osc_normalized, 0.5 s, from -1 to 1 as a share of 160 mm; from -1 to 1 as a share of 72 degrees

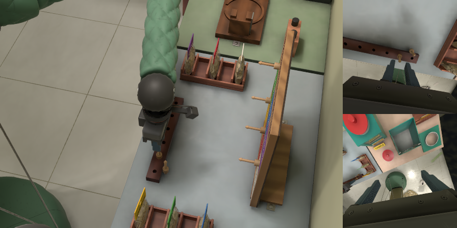R 694 -257 1227, 0 0 -100, 0 -100 0, 110. L 567 266 846, 0 0 -100, 19 -98 0, 27. Base. Camera 902 -349 1950, -25 52 -81, 90 43 -1

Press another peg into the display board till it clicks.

[0.000, 0.000, 0.000, 0.000, 0.000, 0.000, -1.00, -0.001, -0.001, -0.183, 0.000, 0.000, 0.000, 0.51, 0.000, 0.000, 0.000]
